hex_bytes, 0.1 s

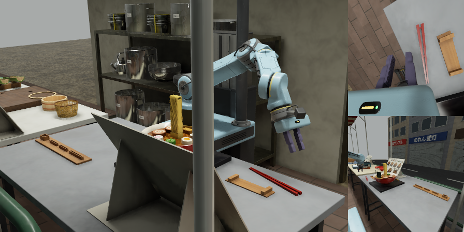R 334 435 1071, 24 87 -44, -88 -1 -48, 24. Base. Camera 540, -1 29 96, 100 3 0

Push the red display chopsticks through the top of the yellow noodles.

78D843828800800800A71800800800
